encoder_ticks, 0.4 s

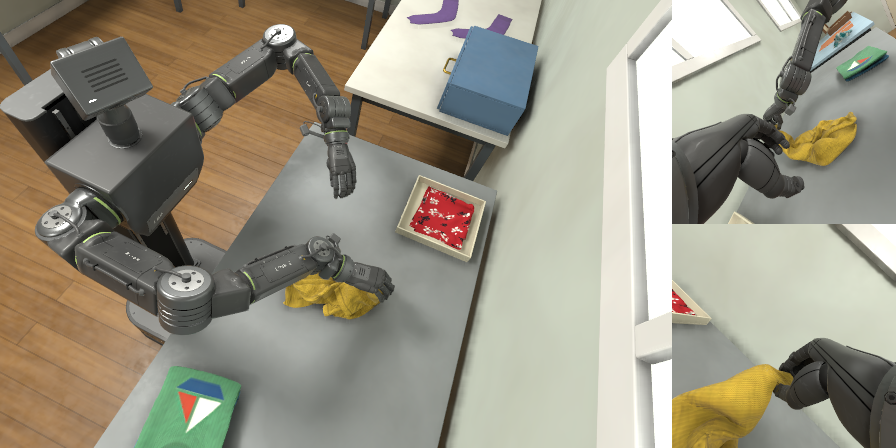R joints 101 10 -117 80 27 -49 101, 687 45 928, 50 10 -86, 84 16 51, 2, tips 13 36 102, 18 51 105, 3 51 104, -11 47 103, -23 48 92. L joints 130 77 -124 120 -63 37 159, 473 216 1000, 18 -25 -95, -58 75 -31, 40, tips 13 -13 105, 18 -65 105, 3 -66 105, -10 -66 102, -23 -68 92. Torso joints 626. Base. Camera 662 -378 1797, -15 52 -84, 90 42 10
3200,2159,718,2959,2356,1487,3194,2,13,36,102,18,51,105,3,51,104,-11,47,103,-23,48,92,3530,2929,633,3413,1326,2472,3862,40,13,-13,105,18,-65,105,3,-66,105,-10,-66,102,-23,-68,92,626,0,0,2048

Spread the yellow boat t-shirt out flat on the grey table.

3092,2091,732,2771,2285,1583,3178,0,14,42,100,18,44,103,3,49,104,-11,47,102,-23,48,92,3546,2920,628,3415,1297,2492,3907,40,13,-13,105,18,-65,106,3,-65,105,-10,-66,102,-23,-69,92,625,0,0,2048
